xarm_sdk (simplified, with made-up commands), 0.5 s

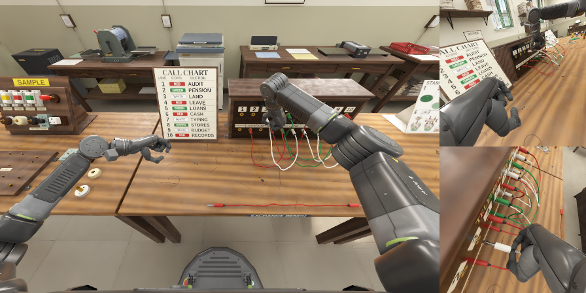R 622 -220 170, 28 32 -91, -16 -92 -37, 0, tips 17 37 106, 19 54 108, 6 45 62, -10 43 55, -22 42 50. L 455 214 156, 0 -52 -85, -77 54 -34, 7, tips 18 -31 106, 18 -63 108, 7 -43 74, -10 -40 66, -22 -39 59. Base. Head 0 46. Camera 84 1 611, 68 0 -73, 0 -100 0
right.set_servo_cartesian([622.1, -220.4, 170.1, -157.9, -11.7, -14.7])
right.set_gripper_position(0)
right.move_thumb(17.1, 37.0, 106.0)
right.move_index(18.8, 53.7, 108.1)
right.move_middle(6.5, 45.2, 62.1)
right.move_ring(-9.9, 43.4, 55.3)
right.move_little(-22.3, 42.0, 50.4)
left.set_servo_cartesian([455.3, 214.3, 155.5, -158.5, -23.6, -134.3])
left.set_gripper_position(61)
left.move_thumb(17.9, -30.9, 106.2)
left.move_index(17.9, -62.7, 107.8)
left.move_middle(6.6, -43.0, 74.1)
left.move_ring(-10.2, -40.3, 66.2)
left.move_little(-21.7, -38.6, 59.4)
base.move(0.0, 0.0, 0.0)
head.move(0.1, 45.8)

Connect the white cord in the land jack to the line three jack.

right.set_servo_cartesian([636.0, -220.8, 170.7, -157.8, -11.5, -14.5])
right.move_thumb(18.4, 42.6, 103.7)
right.move_index(20.0, 47.4, 104.6)
right.move_middle(6.4, 45.3, 62.1)
right.move_ring(-10.0, 43.6, 55.2)
right.move_little(-22.0, 42.0, 50.3)
left.set_servo_cartesian([454.5, 214.3, 156.0, -158.5, -23.6, -134.3])
left.set_gripper_position(60)
left.move_thumb(17.8, -30.6, 106.3)
left.move_index(18.0, -63.2, 107.7)
left.move_middle(6.6, -43.0, 74.3)
left.move_ring(-10.3, -40.7, 66.1)
left.move_little(-21.1, -39.0, 59.0)
base.move(0.0, -0.2, 0.0)
